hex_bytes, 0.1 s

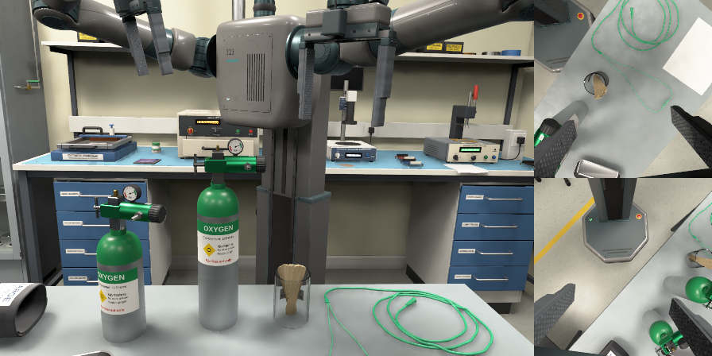R -254 -37 901, 17 98 13, 61 0 -79, 128. L 121 40 654, -1 100 1, 75 1 -66, 128. Base. Camera 472, 1 22 97, 100 -2 0

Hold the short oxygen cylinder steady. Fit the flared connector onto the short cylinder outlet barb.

7B082382E7DB84384400084483C87A800800800000800800800
